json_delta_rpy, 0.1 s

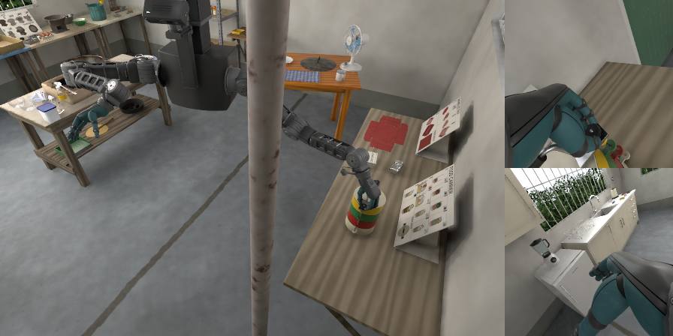R 503 -286 558, 81 17 -56, 13 -98 -12, 96, tips 15 -12 123, 21 106 124, 4 106 125, -13 107 122. L 288 847 232, 0 0 -100, -63 -78 -1, 17, tips 18 -29 124, 24 -62 126, 7 -59 125, -10 -42 56. Base. Camera 1248 593 1219, -72 -19 -66, -25 97 -1

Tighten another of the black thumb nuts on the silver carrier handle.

{"left": {"position": {"x": -0.1, "y": -0.6, "z": 0.0}, "rotation": {"roll": -0.1, "pitch": 0.1, "yaw": -3.6}, "grip": 0.02, "thumb": {"thumb_x": -0.9, "thumb_y": -0.9, "thumb_z": -0.9}, "middle": {"middle_x": -0.2, "middle_y": 1.1, "middle_z": -1.0}}}
